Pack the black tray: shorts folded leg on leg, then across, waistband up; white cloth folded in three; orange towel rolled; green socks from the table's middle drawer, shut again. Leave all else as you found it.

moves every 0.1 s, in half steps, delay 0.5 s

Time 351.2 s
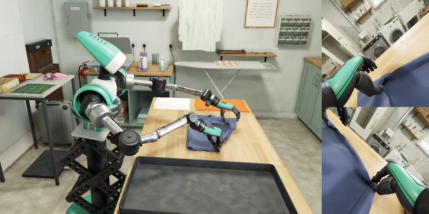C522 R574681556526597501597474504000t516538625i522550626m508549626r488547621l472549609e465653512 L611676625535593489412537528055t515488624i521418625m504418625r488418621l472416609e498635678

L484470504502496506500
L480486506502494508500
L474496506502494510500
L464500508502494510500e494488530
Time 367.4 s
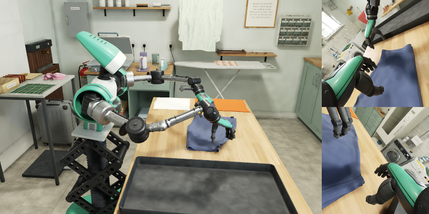C522 R576665545503600501589497545074t515502624i521592625m504591625r488592622l472594608e475639517 L562660597509599488459515590060t515491624i521416626m504415625r487415622l472413609e497625688

R500498498500488500500 L454526426510528504500
R500498498500490500500 L460530432510526502500
R500498498500492500500 L468534438510524502500
L476538452510516502500
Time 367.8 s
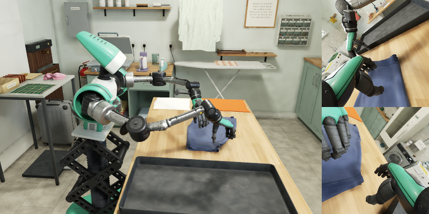C522 R576664544503600502586497551074t515502624i521592625m504591625r488592622l472594608e476638518 L551663582505600493476508597060t515491624i521416626m504415625r487415622l472413609e499625678

L484536470508510500500
L494524486
L498508496502500500500
hold
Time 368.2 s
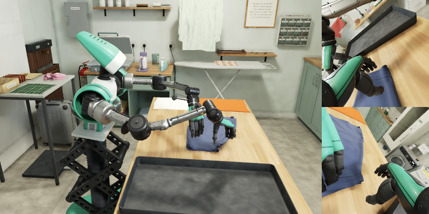C522 R576664543503600502582497557074t515502624i521592625m504591625r488592622l472594608e477637519 L542669567501600499495501600060t515491624i521416626m504415625r487415622l472413609e499627662

L500498502500500500500
hold
hold
L498506500
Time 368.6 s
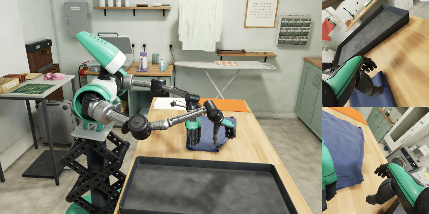C522 R576664543503600502581497559074t515502624i521592625m504591625r488592622l472594608e477637520 L539676560500600505503495600060t515491624i521416626m504415625r487415622l472413609e497629651

L498514500
L498522500
L498526500e500506500
L498528498
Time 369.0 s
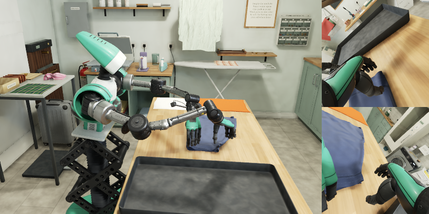C522 R576664543503600502581497559074t515502624i521592625m504591625r488592622l472594608e477637520 L539676560500600505503495600060t515491624i521416626m504415625r487415622l472413609e497629651

L498526500
L496522500
L498514500
L500508500
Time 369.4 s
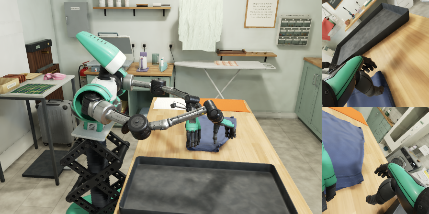C522 R576664543503600502581497559074t515502624i521592625m504591625r488592622l472594608e477637520 L538679560500600505503495600060t515491624i521416626m504415625r487415622l472413609e497631651

hold
L500502500
hold
hold
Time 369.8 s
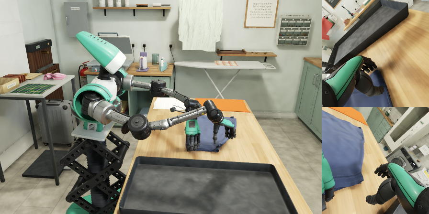C522 R576664543503600502581497559074t515502624i521592625m504591625r488592622l472594608e477637520 L538684560500600505503495600061t515491624i521416626m504415625r487415622l472413609e497633651

Lt501495500i500504500m500505500r500505500l500506500
hold
Li500504500m500505500r500505500l500506500
Lt500495500i500505500m500505500r500505500l500506500
Lm500505500r500505500l500506500
Lt500495500i500505500m500505500r500506500l500506500
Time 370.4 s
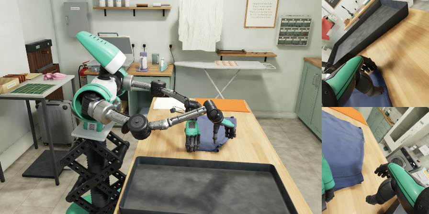C522 R576664543503600502581497559074t515502624i521592625m504591625r488592622l472594608e477637520 L538684560500600505503495600060t515491624i521416626m504416625r487416622l472415609e497633651

Lt501495500i500505500m500505500r500506500l500506500
Lt501495500i500505500m500505500r500506500l500506500
Lt501495500i500506500m500505500r500506500l500505500
Lt501494500i500506500m500505500r500506500l500505500
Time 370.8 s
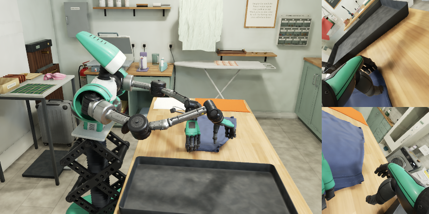C522 R576664543503600502581497559074t515502624i521592625m504591625r488592622l472594608e477637520 L538684560500600505503495600051t514488624i521420626m504423625r487423622l472423609e497633651

Li500506500m500505500r500506500l500505500
Lt501493500i500506500m500505500r500506499l500505500
Li500507500m500505500r500506499l501505500
Lt501492500i500507500m500505500r500506500l501505500
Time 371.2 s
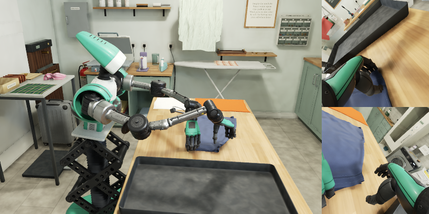C522 R576664543503600502581497559074t515502624i521592625m504591625r488592622l472594608e477637520 L538684560500600505503495600045t514487624i521424626m504429625r487429622l472430609e497633651

Lt500492500i500507500m500505500r500505500l500505500
Lt500495500i500507500m500505500r500505500l500505500
Lt501497499i500507499m500505500r500506500l500505500
Li500508499m500506499r500506500l500505500
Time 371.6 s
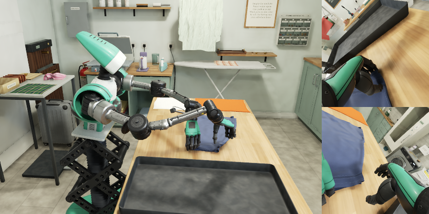C522 R576664543503600502581497559074t515502624i521592625m504591625r488592622l472594608e477637520 L538684560500600505503495600035t515484625i521432626m504436625r487437621l472437609e497633651

Li500507499m500506499r500506500l500505500
Li500505500m500506500r500506499l500505500
Li500505500m500505500r501506499l500505500
Li500505500m500505500
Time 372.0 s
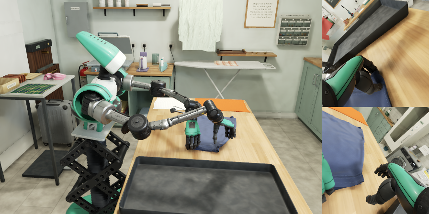C522 R576664543503600502581497559074t515502624i521592625m504591625r488592622l472594608e477637520 L538684560500600505503495600027t514482625i521441626m504441626r487444622l472443609e497633651

Li500506499m500506500
Lt501492499i500502499m500501499
Lt502479497i499508497m500504498
Lt503467492i498513494m500506496
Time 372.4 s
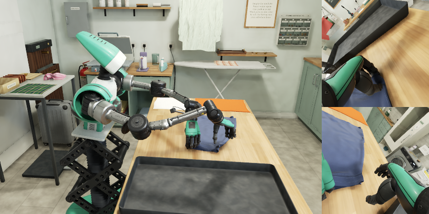C522 R576664543503600502581497559074t515502624i521592625m504591625r488592622l472594608e477637520 L538684560500600505503495600021t514483624i521447626m504446626r487450622l472448609e497633651

Lt504463487i498517492m501509495
Lt505464487i497516492m501510496
Li496513493
Li497515492
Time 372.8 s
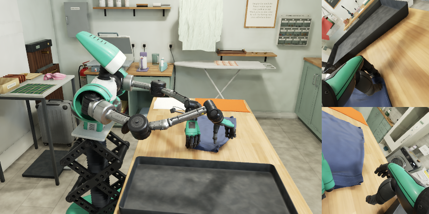C522 R576664543503600502581497559074t515502624i521592625m504591625r488592622l472594608e477637520 L538684560500600505503495600013t514479624i521452625m504450625r488453621l472451609e497633651

Lt506465486i498515492
Lm502509495
hold
hold
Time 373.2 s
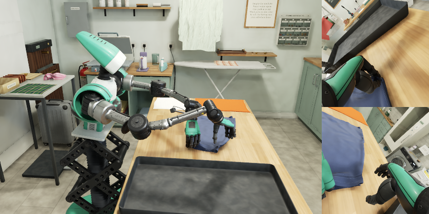C522 R576664543503600502581497559074t515502624i521592625m504591625r488592622l472594608e477637520 L538684560500600505503495600003t513472624i521455624m504453625r488453621l472451609e497633651

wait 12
L498502500494498500500
L498500500488498500500
L500496504480498500500
L500494506474496500500
L500494506472496500500
L500492506472496500500
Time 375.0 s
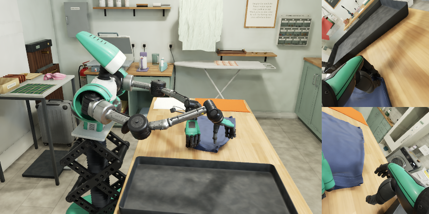C522 R576664543503600502581497559074t515502624i521592625m504591625r488592622l472594608e477637520 L538684560500600504503496600003t513472624i521455624m502453625r488453621l472451609e497633652

L500492506472496502500
L500492506472496502500
L500492506472496500500e494528540
L498492506474496500500
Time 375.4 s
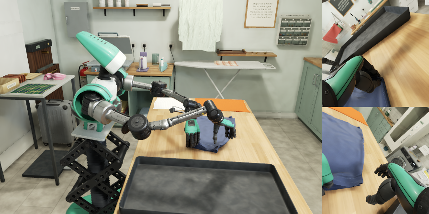C522 R576664543503600502581497559074t515502624i521592625m504591625r488592622l472594608e477637520 L538683560501599489501511599003t513471624i521454624m502453625r488453621l472451609e498637661

L498494504480496500500
L498496502484498500500
L500498502
hold
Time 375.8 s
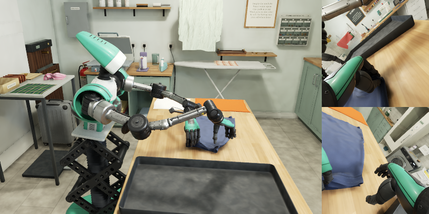C522 R576664543503600502581497559074t515502624i521592625m504591625r488592622l472594608e477637520 L538681561501595470498530595003t513471624i521453624m502453625r488453621l472451609e497643669

hold
hold
R498500508500506502500 L498498500498498500500
R496500516500514502500 L496498500
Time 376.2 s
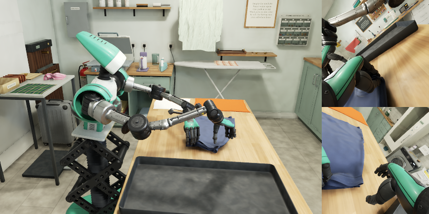C522 R576664543503600502581497559074t515502624i521592625m504591625r488592622l472594608e477637520 L538680561502592460497540591003t513470624i521453625m502453626r488453621l472451609e495648674

R496504526500520504500 L496498502496496500500
R496508530500526506500 L496498502496496500500
R496514532500528508500 L496498502496496500500
R496516528500530508500 L496498502496496500500
R496520524500530508500 L498498502494496500500
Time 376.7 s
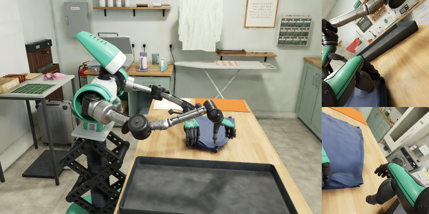C522 R576664544502600502582497557074t515502624i521592625m504591625r488592622l472594608e477638519 L538680561502591459496541591003t513470624i521453625m502453626r488453621l472451609e495648674

R498522520500530508500 L496498502494496500500
R498524516500528508500 L498498502496496500500
R498526512500528508500e504500506 L498500502496496500500
R498530506500522506500
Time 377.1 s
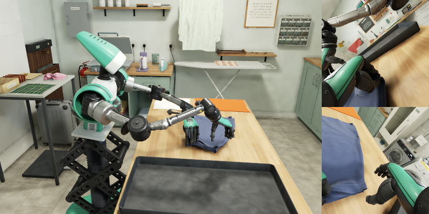C522 R575666550498600502591501541074t515502624i521592625m504591625r488592622l472594608e476639520 L538680562504590457494543590003t512470624i521453625m502453626r488453621l472451609e495648676

R498534502500514502500 L498500500498498500500
R498542502500506500500
R498546500500504500500
R498540500 L500498500
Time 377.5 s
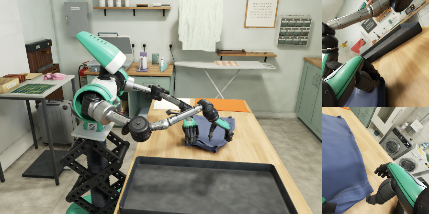C522 R575670553493600503597506524074t515502624i521592625m504591625r488592622l472594608e477640521 L537679562505589455492546589003t512470624i521453625m502452626r488453621l472451609e494649678

R498530500500502500500
R500514500
R500506500
hold
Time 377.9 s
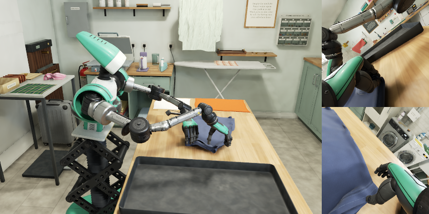C522 R574679554491600504599508512074t515502624i521592625m504591625r488592622l472594608e476643521 L537680562505588454491547588003t512470624i521453625m502452626r488453621l472451609e494650678

hold
R498500500t500504500i500497500m500497500r500498500l501497501
R496500500t500506500i500494500m500495500r500496500l501495502
R494500500t500506500m500495500r500496500l500496501
